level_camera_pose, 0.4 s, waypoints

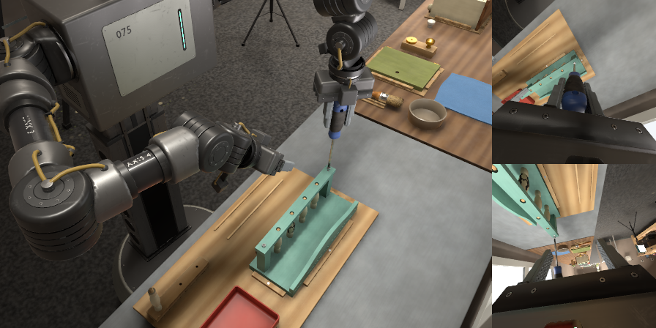R 42 690 652, 43 71 56, -80 0 61, 84. L 186 637 709, 0 100 -1, 99 0 12, 33. Base. Camera 925, -1 74 67, 100 2 0
R510673413543571556420500561084 L547659427500600499599500512033 B500500500

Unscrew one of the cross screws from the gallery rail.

L547659427500600499572500431000
